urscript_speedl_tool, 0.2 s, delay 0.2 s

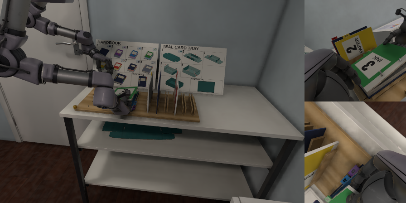R -98 419 774, 14 2 99, 24 97 -5, 0, tips 16 38 124, 21 53 125, 5 52 125, -11 51 121, -29 52 108. L -261 386 1016, 20 90 -39, -90 33 28, 30, tips 15 -24 124, 22 -69 126, 5 -69 125, -11 -40 66, -27 -38 60. Base. Camera 491, 2 48 88, 100 -5 0

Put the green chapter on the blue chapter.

speedl(in_tool([0.000, 0.001, 0.001, -0.07, -0.01, 0.00]), a=5) # right
rq_move(255) # right
set_thumb([0.000, 0.000, 0.000]) # right
set_index([0.000, 0.000, 0.000]) # right
set_middle([0.000, 0.000, 0.000]) # right
set_ring([0.000, 0.000, 0.000]) # right
set_little([0.000, 0.000, 0.000]) # right
speedl(in_tool([0.000, 0.000, 0.000, 0.00, 0.00, 0.00]), a=5) # left
rq_move(175) # left
set_thumb([0.000, 0.000, 0.000]) # left
set_index([0.000, 0.000, 0.000]) # left
set_middle([0.000, 0.000, 0.000]) # left
set_ring([0.000, 0.000, 0.000]) # left
set_little([0.000, 0.000, 0.000]) # left
set_base([0.000, 0.000, 0.00])
